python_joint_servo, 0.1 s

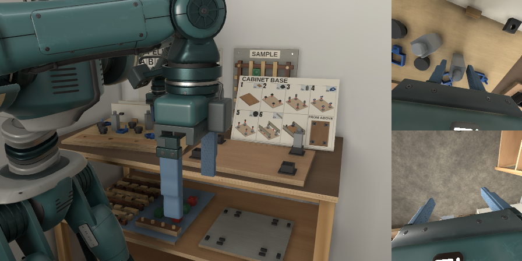R joints 100 48 -90 90 -83 98 -138, 502 -264 273, 0 0 -100, 0 100 0, 110. L joints 124 68 98 79 66 54 -39, -44 701 74, -1 0 -100, 99 17 -1, 48. Torso joints 424. Base. Camera 647 -630 462, -35 89 -29, 93 36 0
right.servo_j([1.751, 0.845, -1.573, 1.566, -1.451, 1.703, -2.413])
right.gripper.move(0.110)
left.servo_j([2.165, 1.193, 1.717, 1.380, 1.155, 0.944, -0.681])
left.gripper.move(0.048)
torso.move(0.424)
base.move(0.000, 0.000, 0.000)

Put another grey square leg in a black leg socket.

left.servo_j([2.165, 1.197, 1.722, 1.379, 1.154, 0.938, -0.682])
